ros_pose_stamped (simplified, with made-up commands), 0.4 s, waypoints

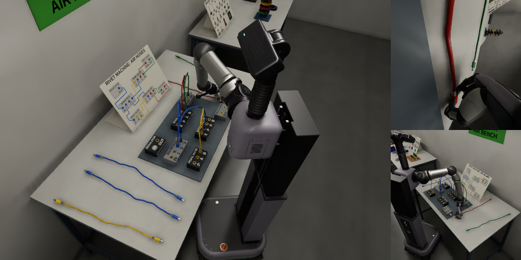R 30 -521 3, -56 42 -71, -52 -85 -9, 5, tips 15 26 91, 15 49 92, 5 38 53, -8 36 47. Base. Camera 358 656 1118, -9 -65 -76, -100 9 4
pose: {position: {x: 0.0295, y: -0.5208, z: 0.0034}, orientation: {x: -0.896, y: 0.233, z: 0.351, w: 0.141}}
gripper: {position: 0.0054}
thumb: {thumb_x: 0.0149, thumb_y: 0.0258, thumb_z: 0.0908}
index: {index_x: 0.0151, index_y: 0.0495, index_z: 0.0918}
middle: {middle_x: 0.0051, middle_y: 0.0380, middle_z: 0.0529}
ring: {ring_x: -0.0082, ring_y: 0.0355, ring_z: 0.0471}
base: {forward: 0.0000, left: 0.0000, turn_left: 0.000}

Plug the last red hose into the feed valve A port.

pose: {position: {x: 0.0294, y: -0.5207, z: 0.0033}, orientation: {x: -0.896, y: 0.233, z: 0.351, w: 0.141}}
gripper: {position: 0.0100}
thumb: {thumb_x: 0.0149, thumb_y: 0.0234, thumb_z: 0.0907}
index: {index_x: 0.0146, index_y: 0.0536, index_z: 0.0917}
middle: {middle_x: 0.0051, middle_y: 0.0371, middle_z: 0.0554}
ring: {ring_x: -0.0082, ring_y: 0.0345, ring_z: 0.0496}
base: {forward: -0.0001, left: -0.0001, turn_left: 0.000}
